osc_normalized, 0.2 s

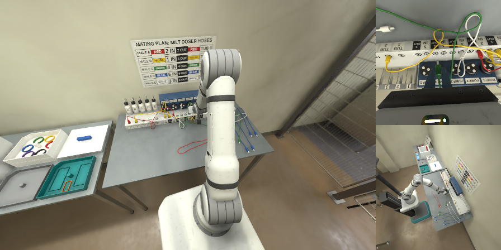R 676 -128 140, 73 -8 -68, 8 100 -3, 13. Base. Head -17 47. Camera 0 127 747, 65 -20 -73, -29 -96 0

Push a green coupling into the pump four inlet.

[0.216, 0.055, -0.094, 0.026, -0.053, 0.012, 1.00, 0.000, 0.000, 0.000, 0.000, 0.000]
